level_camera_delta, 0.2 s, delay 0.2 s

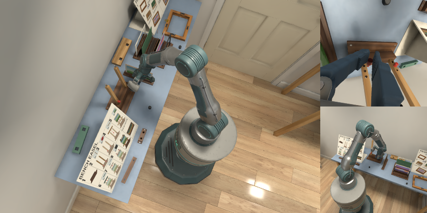R -36 1424 616, -31 91 -27, -40 -38 -83, 12. Base. Camera 1525, 8 94 33, 100 -9 0

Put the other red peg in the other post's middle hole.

R491500509504498502494
